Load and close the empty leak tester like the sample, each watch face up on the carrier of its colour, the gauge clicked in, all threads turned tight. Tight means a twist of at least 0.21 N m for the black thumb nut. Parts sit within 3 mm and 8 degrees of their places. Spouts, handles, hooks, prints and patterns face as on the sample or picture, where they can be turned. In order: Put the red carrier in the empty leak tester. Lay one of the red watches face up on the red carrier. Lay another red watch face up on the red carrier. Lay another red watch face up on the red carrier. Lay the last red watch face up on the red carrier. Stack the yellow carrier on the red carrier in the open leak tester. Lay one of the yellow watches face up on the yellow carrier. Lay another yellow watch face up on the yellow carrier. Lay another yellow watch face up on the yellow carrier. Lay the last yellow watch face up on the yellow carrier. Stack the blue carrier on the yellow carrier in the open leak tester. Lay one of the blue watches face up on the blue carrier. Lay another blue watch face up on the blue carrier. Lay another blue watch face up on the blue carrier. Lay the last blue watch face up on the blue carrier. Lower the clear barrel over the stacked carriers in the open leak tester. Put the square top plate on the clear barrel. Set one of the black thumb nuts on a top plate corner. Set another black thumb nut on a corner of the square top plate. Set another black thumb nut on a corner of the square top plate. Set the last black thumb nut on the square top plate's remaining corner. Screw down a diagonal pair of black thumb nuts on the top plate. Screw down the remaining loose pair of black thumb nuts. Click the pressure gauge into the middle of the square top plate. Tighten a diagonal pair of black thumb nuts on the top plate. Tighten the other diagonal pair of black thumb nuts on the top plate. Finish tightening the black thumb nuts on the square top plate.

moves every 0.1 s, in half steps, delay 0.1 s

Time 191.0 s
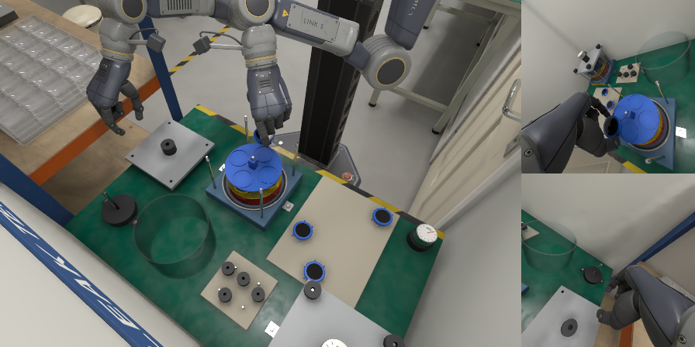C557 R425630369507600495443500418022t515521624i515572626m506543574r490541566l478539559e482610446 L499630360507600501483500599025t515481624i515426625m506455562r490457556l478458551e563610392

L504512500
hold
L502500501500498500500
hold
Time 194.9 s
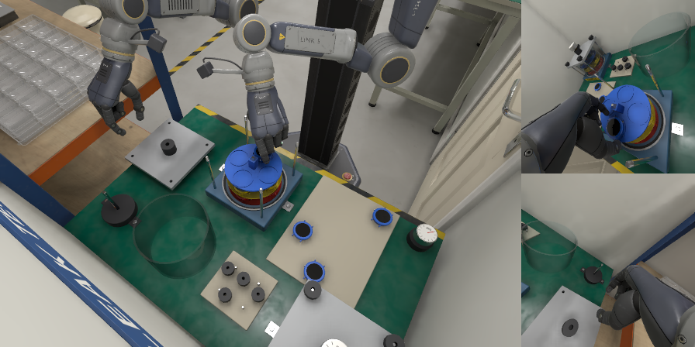C557 R426630368507600495443500418022t515521624i515572626m506543574r490541566l478539559e482610446 L499642360507600501482500598034t515488625i515419626m506457573r490459563l478460557e566611395

L501450503r500501502
L507434499500502500500m500500501l500500501
L534442487500512500500
L562462473500524500500
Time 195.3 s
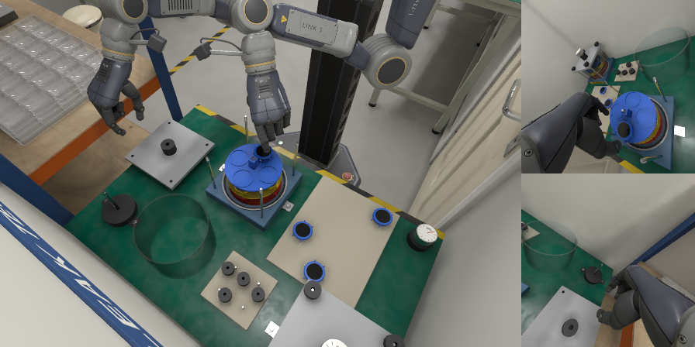C557 R426630368507600495443500418022t515521624i515572626m506543574r490541566l478539559e482610446 L500631360507600501484500599034t515488625i515419626m506457574r490459566l479460559e564610393

L581484466500530500500
R504498502 L589496463498534499500
L589500461499534497500
L587504462499534497500
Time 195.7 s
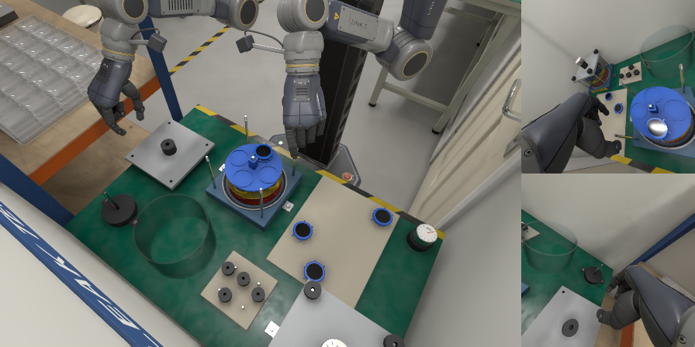C557 R426630368507600495443500418022t515521624i515572626m506543574r490541566l478539559e482610446 L517628352507600500507500600034t515488625i515419626m506457574r490460566l479460559e578614403

L583516465498536499500
L579530465496536498500
L575542468496534498500
L573550469498534499500
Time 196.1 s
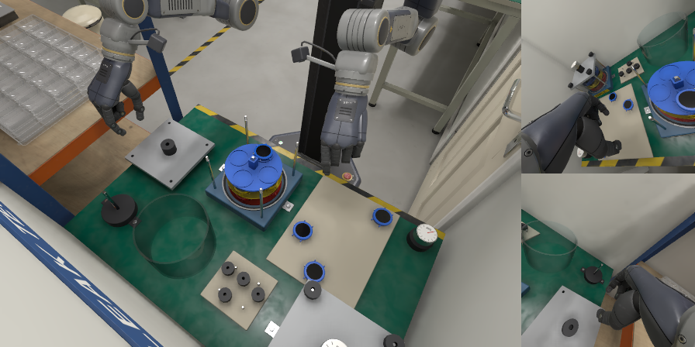C557 R426630368507600495443500418022t515521624i515572626m506543574r490541566l478539559e482610446 L535632344508600497533500594034t515488625i515419626m506457574r490460566l479460559e586612423

L570554470499534497500
L570554470499536497500
L570554470498536499500
L570554470498536499500
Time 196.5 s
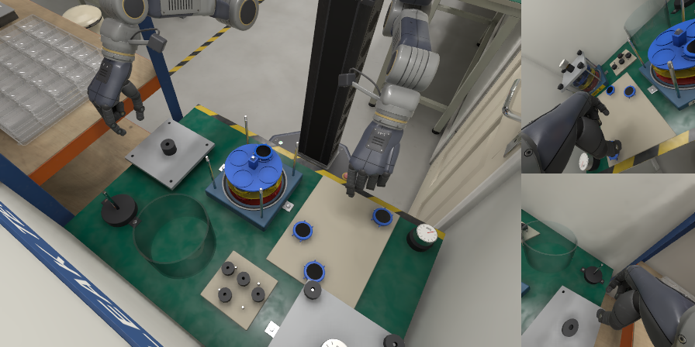C557 R426630368507600495443500418022t515521624i515572626m506543574r490541566l478539559e482610446 L551644337508600495556500583034t515488625i515419626m506457574r490460566l479460559e585610432

L568554471498534499500
L562550473498532499500
L548544480498526499500
L530536487498518499500
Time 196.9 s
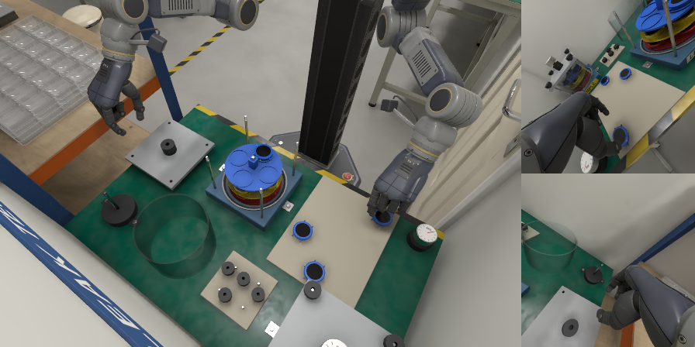C557 R426630368507600495443500418022t515521624i515572626m506543574r490541566l478539559e482610446 L565656330506600492574500567034t515488625i515419626m506457574r490460566l479460559e581612427

L515522496
L504508500
L501502503
hold
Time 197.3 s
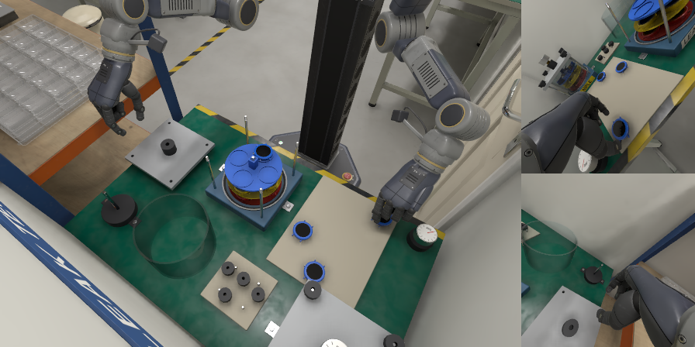C557 R426630368507600495443500418022t515521624i515572626m506543574r490541566l478539559e482610446 L568660329506599492578501563034t515488625i515419626m506457574r490460566l479460559e580612423

L499500502
hold
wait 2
L501508503t500498500i500503500
L501518503t501493499i501507499m500500497r500500498l500500498
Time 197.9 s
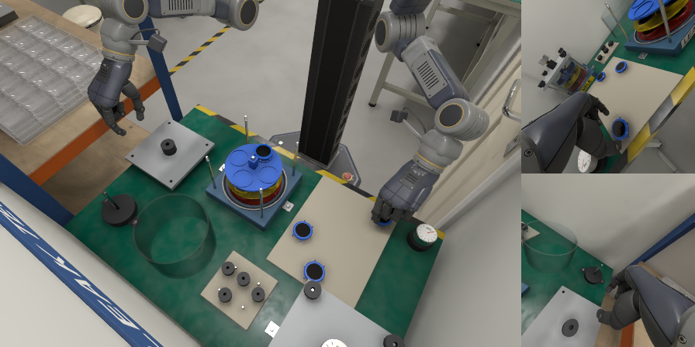C557 R426630368507600495443500418022t515521624i515572626m506543574r490541566l478539559e482610446 L568661329506599491578501563034t515487625i515419626m506457574r490460566l479460559e580612423

L500522504t500498500i500502500m500499500r499500500l500501500
L499522502501500498500i500499500r500500501
L499520502m500500501
L502516501500500500500
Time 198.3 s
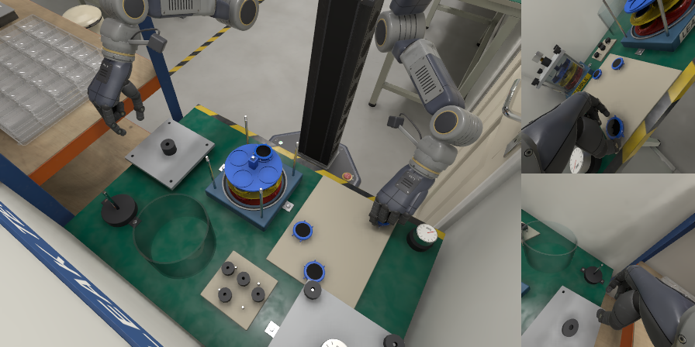C557 R426630368507600495443500418022t515521624i515572626m506543574r490541566l478539559e482610446 L567666329507599492578500563031t515485625i515422625m506456574r490460566l478461559e580612424

L501508503
hold
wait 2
L502500501t500494500i500505500
hold
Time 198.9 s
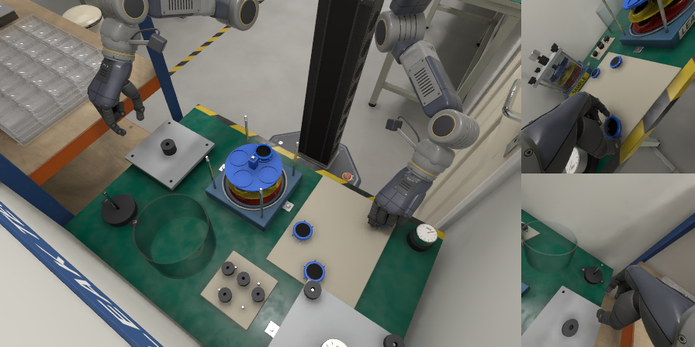C557 R426630368507600495443500418022t515521624i515572626m506543574r490541566l478539559e482610446 L567667329507599492578500563031t515485625i515421625m506457574r490460566l478461559e580612424

Lt500494500i500505500
Lt500497499
Lt500492499i501508499m500500499r500500498l501499499
Lt501487497i502514497m500500497r500500497l501499497
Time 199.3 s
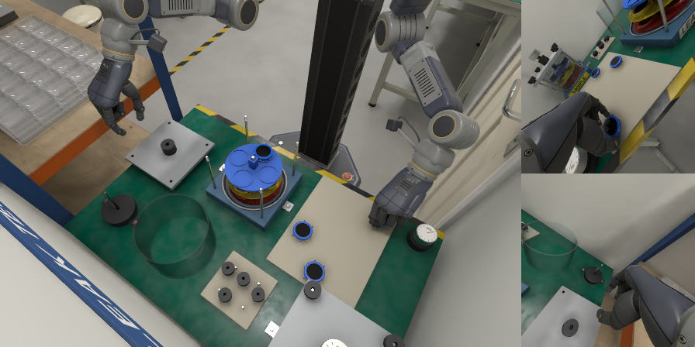C557 R426630368507600495443500418022t515521624i515572626m506543574r490541566l478539559e482610446 L568667329507599492578500563026t515481625i515424626m506457574r490460566l478461559e580612423

L499490502t501486497i502515497
L499474502t501485497i501515497m500500497r500500497l501500497
L485458504500494500500m500500497r500500497
L461444509500484500500m500500497l500500498
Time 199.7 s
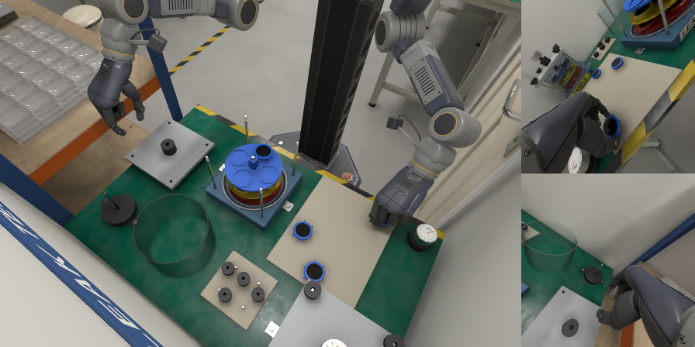C557 R426630368507600495443500418022t515521624i515572626m506543574r490541566l478539559e482610446 L567665329507599492578500563024t515480624i515426625m506457571r490460563l479461556e580612423

L437440514500474500500m500500497r500500497l500500498
L420442517500468500500
L411444518500464500500m500500497r499499497l500499498
L409446517499462502500
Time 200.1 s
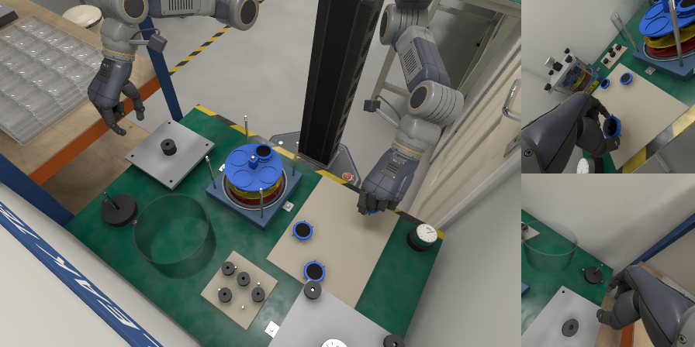C557 R426630368507600495443500418022t515521624i515572626m506543574r490541566l478539559e482610446 L555653332508599494566499575024t515480624i514426625m506456567r491460559l479461554e583611428

L409446517499462502500m500500497l500499498
L411448518500462500500m500499498r500499498l500499499
L412446516500462500500
L412446516499462502500
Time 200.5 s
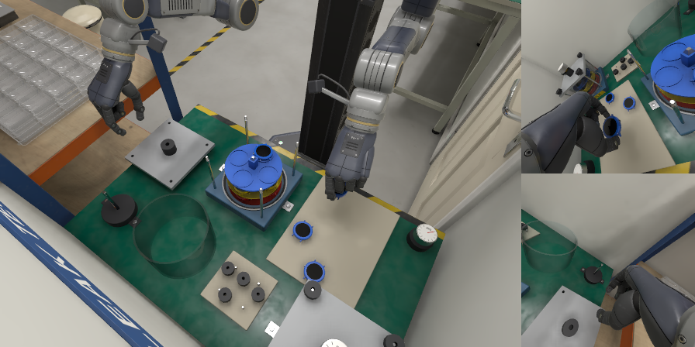C557 R426630368507600495443500418022t515521624i515572626m506543574r490541566l478539559e482610446 L535641335510599496543500590024t515480624i514426625m506456564r490459557l478459551e585613421

L412450516499462502500m500499499r500498499
L411456518502462501500
L407464518502464501500
L404478519500464500500
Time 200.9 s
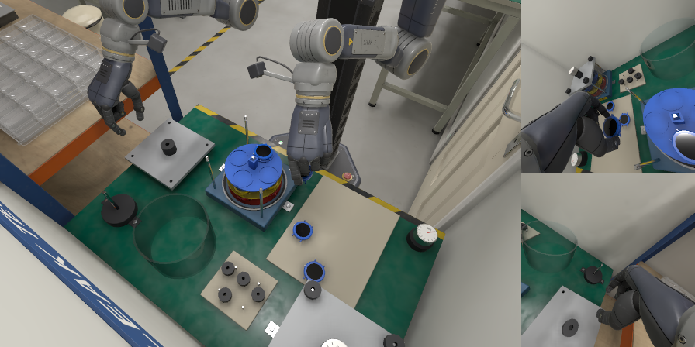C557 R426630368507600495443500418022t515521624i515572626m506543574r490541566l478539559e482610446 L515631339510599498515500599025t515480624i514426625m506455562r490457556l478459551e576613401

L402490520500464500500
L402498520502464501500e402456446
L423512516502472501500
L458532510499484502500
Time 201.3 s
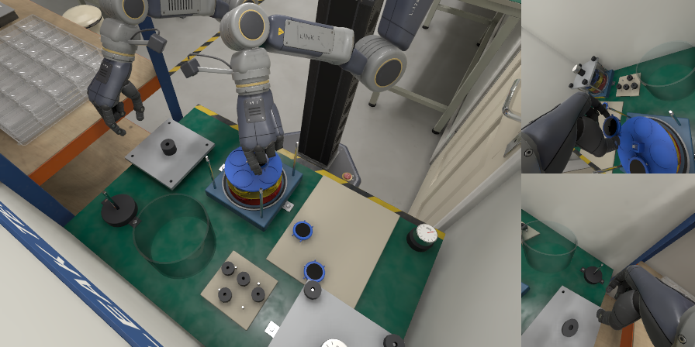C557 R426630368507600495443500418022t515521624i515572626m506543574r490541566l478539559e482610446 L493628342511599501488500599025t515480624i514426625m506455562r490457556l478459551e556606386

L489536506
L501522503501498503500
hold
hold
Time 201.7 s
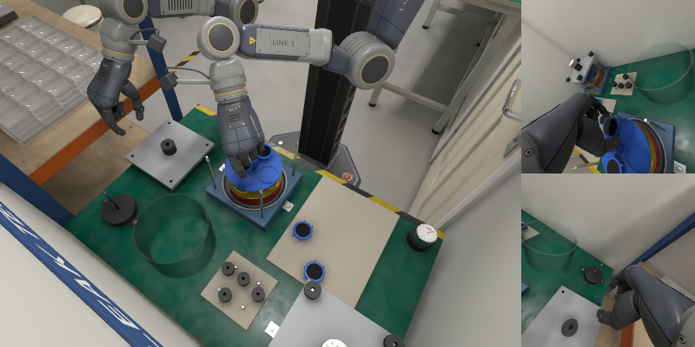C557 R426630369507600495443500418022t515521624i515572626m506543574r490541566l478539559e482610447 L487634344510599502481500598025t515480624i514426625m506455562r490457556l478459551e551604386

hold
hold
L503516499t500487498i502513498
L501532498t500488498i502511498
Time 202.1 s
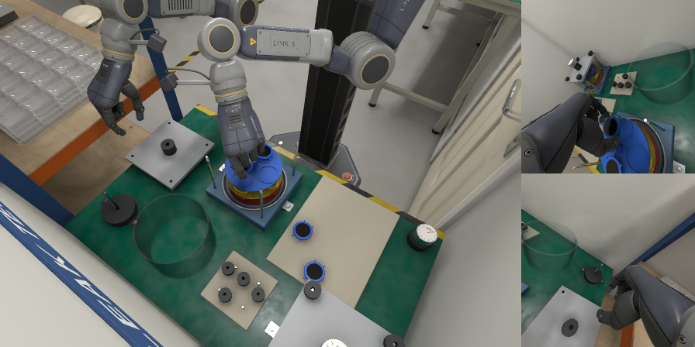C557 R426630368507600495443500418022t515521624i515572626m506543574r490541566l478539559e482610447 L487634344510599502481500598025t515480624i514426625m506455562r490457556l478459551e551604386

L503538499t500490498i502510498
L502536501i501510499
L502528501t500491499i501509499
L501520503
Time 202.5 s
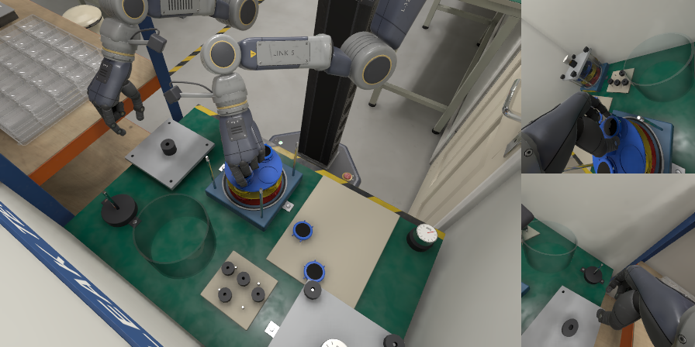C557 R426630368507600495443500418022t515521624i515572626m506543574r490541566l478539559e482610447 L487642343510599502481500598025t515481624i515426625m506455562r490457556l478459551e553605387

L498510504t500492499m500500501
L498502504i500508499r500500501
L501496503t501492499
hold
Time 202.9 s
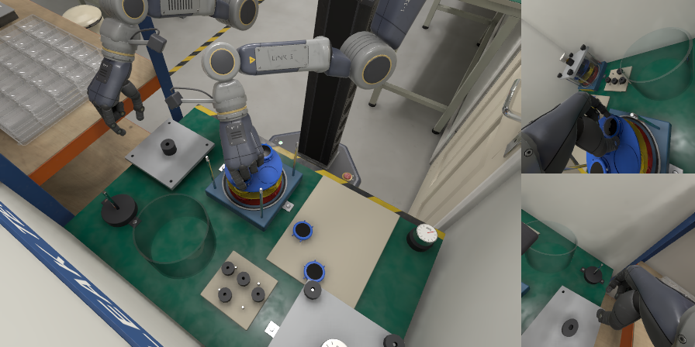C557 R426630368507600495443500418022t515521624i515572626m506543574r490541566l478539559e482610447 L487645344510599502481500598025t514481624i515425626m506455563r490457556l478459551e553605388

Lm500501501
L502498501r500501500
hold
hold
Lt500496499i500504499
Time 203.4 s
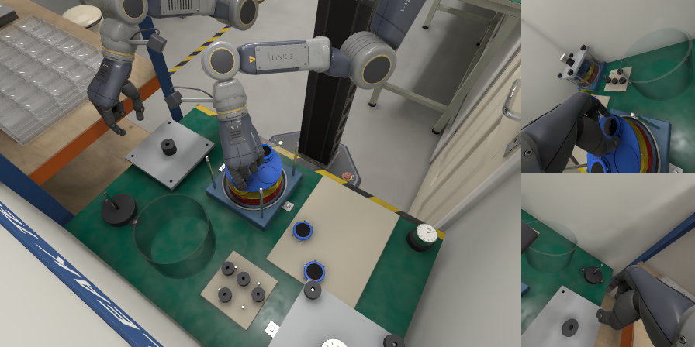C557 R426630368507600495443500418022t515521624i515572626m506543574r490541566l478539559e482610447 L487645344510599502481500598025t515481624i515425626m506456564r490458557l478459551e553605388

Lt499500500i500501500r500499500
Lt500501500i500498500
Lt500503500i500497500
Lt500504500i500496500
Lt500506500i500495500m500500502r500501502l500501501
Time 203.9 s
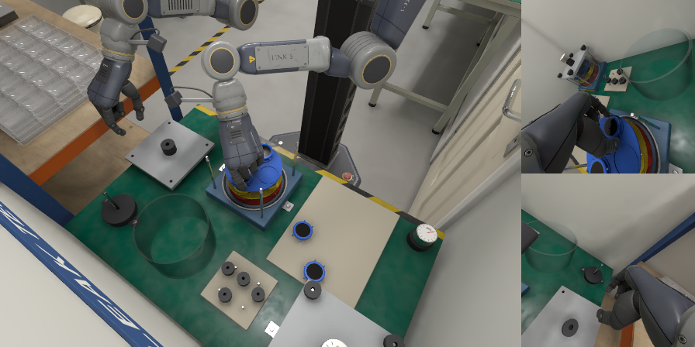C557 R426630368507600495443500418022t515521624i515572626m506543574r490541566l478539559e482610447 L487645344510599502481500598029t514483624i514423625m506456564r490457557l478459551e553605387

Lm500501506r500503504l500501504
Lt501502500m500501507r500501503l500501503
Lm500500506r500500502l501501505
Lm500500504r500500502l501501504
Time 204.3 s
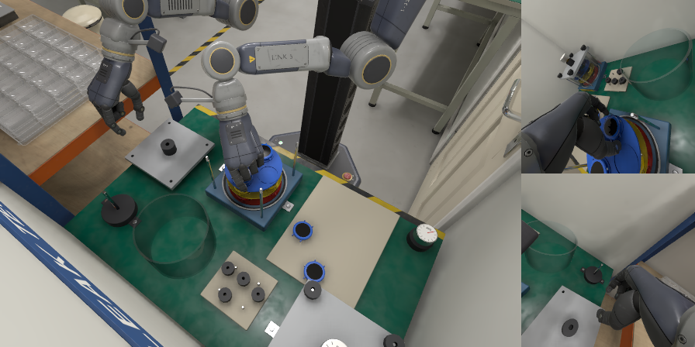C557 R426630368507600495443500418022t515521624i515572626m506543574r490541566l478539559e482610447 L487645344510599502481500598035t515488625i514418626m506457571r490459560l478460555e553605387

L502494501l501501504
L502486501i501500500r499500502l500500502
L502478501m500500501r499500502
L502472501r500500502
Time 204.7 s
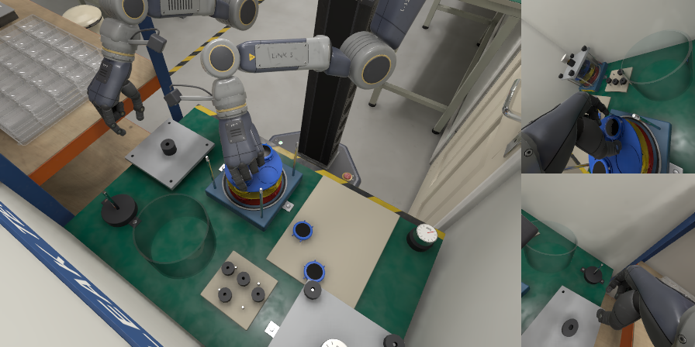C557 R426630368507600495443500418022t515521624i515572626m506543574r490541566l478539559e482610447 L487643344510599502481500598035t515488624i515418626m506457573r490459563l479461559e552605387

L502458501r500500502
L502436501
L511432496498508499500r500501501
L523450488499520497500r500501501
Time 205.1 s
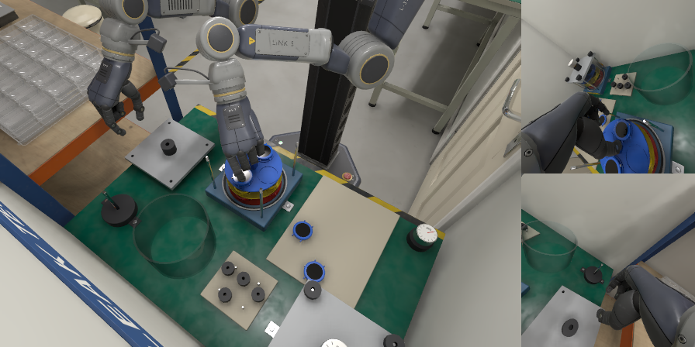C557 R426630368507600495443500418022t515521624i515572626m506543574r490541566l478539559e482610447 L487632343510600502481500598035t515488624i515418626m506457574r490459565l478461559e551604386

L532474481499530497500
L536490479499534497500r500500501
L538498479499536497500
L538500479498536499500
